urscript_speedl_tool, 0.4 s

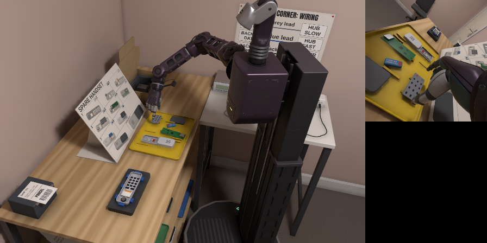R -100 943 1315, 0 100 -1, -26 -1 -96, 50, tips 13 -3 104, 13 83 105, 5 36 62, -8 34 56, -18 33 50. Base. Camera 1003, 2 60 80, 100 -4 0

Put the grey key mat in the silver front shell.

speedl(in_tool([-0.003, -0.008, 0.081, 0.04, -0.02, 0.02]), a=5)
rq_move(96)
set_thumb([0.000, 0.000, 0.000])
set_index([0.000, 0.000, 0.000])
set_middle([0.000, 0.000, 0.000])
set_ring([0.000, 0.000, 0.000])
set_little([0.000, 0.000, 0.000])
set_base([0.000, 0.000, 0.000])
